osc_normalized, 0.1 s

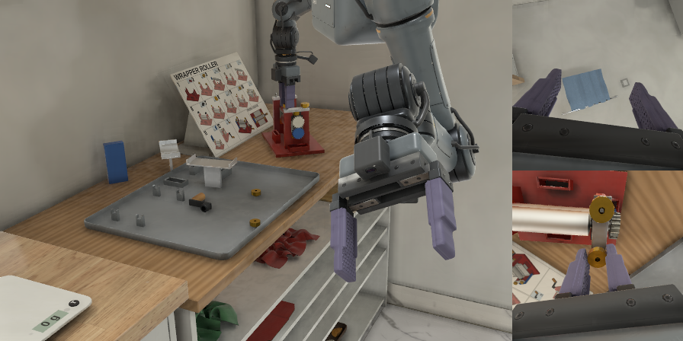R 72 -645 1015, 0 0 -100, -34 94 0, 25. L 161 702 1208, 19 82 -54, -77 47 44, 94. Base. Camera 331 1212 1499, -8 -93 -35, -99 10 -4

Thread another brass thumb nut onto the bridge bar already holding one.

[0.000, -0.005, -0.001, -0.001, 0.008, -0.303, 1.00, 0.000, 0.000, 0.000, 0.000, 0.000, 0.000, -1.00, 0.000, 0.000, 0.000]
